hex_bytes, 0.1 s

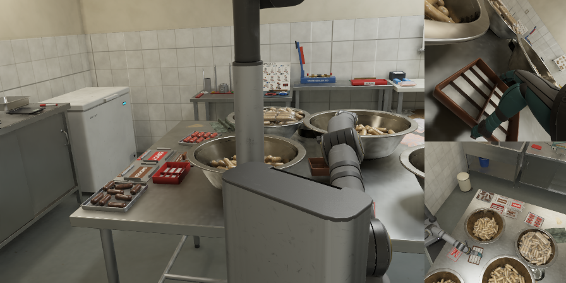R 405 506 1240, 0 100 0, 11 0 99, 81, tips 13 -19 98, 18 98 99, 3 97 102. Base. Camera 1433, -2 30 95, 100 6 0

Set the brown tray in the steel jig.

76574E73B8017FF896000800800800800800800800800800800800800
